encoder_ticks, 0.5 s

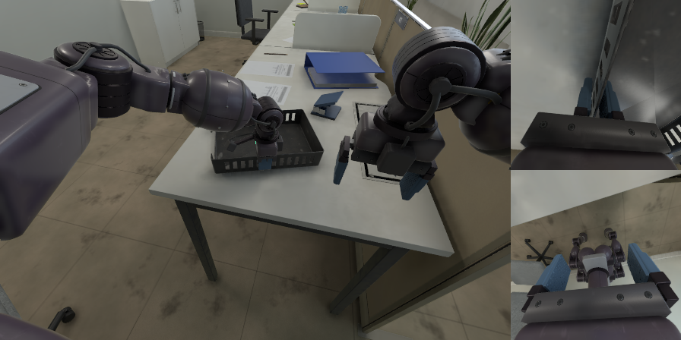R joints 92 53 -57 121 -92 100 -93, 554 -80 234, 0 0 -100, 0 -100 0, 94. L joints 98 48 -92 79 -93 66 -12, 743 154 34, 3 2 -100, 91 41 4, 15. Torso joints 147. Camera 263 25 500, 67 22 -71, 31 -95 0
3100,2651,1403,3429,1000,3191,992,94,3163,2599,1006,2952,990,2800,1916,15,147

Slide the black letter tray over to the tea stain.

3100,2651,1403,3429,1000,3191,992,94,3163,2599,1006,2951,991,2801,1916,7,147
